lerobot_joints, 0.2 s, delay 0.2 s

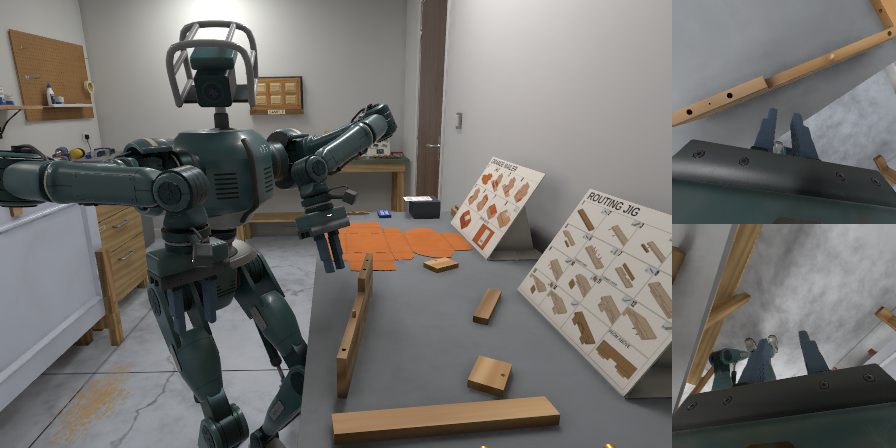R joints 111 62 -109 96 -81 89 -146, 469 -351 148, 0 -1 -100, -2 -100 1, 40. L joints 112 11 -109 104 -93 71 -89, 449 -15 136, 34 -1 -94, -3 -100 0, 20. Torso joints 357. Base. Camera 1053 -639 472, -67 70 -27, 73 69 -2
{"right_j1.pos": 110.7, "right_j2.pos": 61.8, "right_j3.pos": -109.2, "right_j4.pos": 95.9, "right_j5.pos": -80.9, "right_j6.pos": 88.6, "right_j7.pos": -146.3, "right_grip.pos": 37, "left_j1.pos": 112.0, "left_j2.pos": 11.4, "left_j3.pos": -109.1, "left_j4.pos": 103.8, "left_j5.pos": -92.5, "left_j6.pos": 70.9, "left_j7.pos": -89.1, "left_grip.pos": 18, "t1.pos": 356.5, "forward.pos": 0.0, "left.pos": 0.0, "turn_left.pos": 0.0}

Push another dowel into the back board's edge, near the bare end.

{"right_j1.pos": 110.7, "right_j2.pos": 61.9, "right_j3.pos": -109.2, "right_j4.pos": 96.1, "right_j5.pos": -80.9, "right_j6.pos": 88.6, "right_j7.pos": -146.3, "right_grip.pos": 37, "left_j1.pos": 112.0, "left_j2.pos": 11.3, "left_j3.pos": -109.1, "left_j4.pos": 103.9, "left_j5.pos": -92.5, "left_j6.pos": 70.9, "left_j7.pos": -89.0, "left_grip.pos": 18, "t1.pos": 356.5, "forward.pos": -71.8, "left.pos": 64.8, "turn_left.pos": -3.3}
